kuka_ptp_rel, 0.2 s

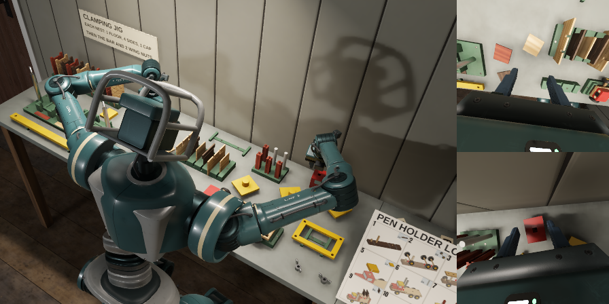R joints 109 43 -125 82 -84 50 29, 616 -283 888, 41 7 -91, 15 -99 -1, 57. L joints 110 67 -96 114 -78 97 45, 399 299 982, 0 -1 -100, -5 -100 1, 60. Torso joints 325. Base. Camera -514 -564 1983, 63 38 -68, 54 -84 4

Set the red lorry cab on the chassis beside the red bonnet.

R: PTP_REL {A1 -0.38, A2 0.45, A3 -0.35, A4 0.75, A5 -0.78, A6 -0.73, A7 0.61}
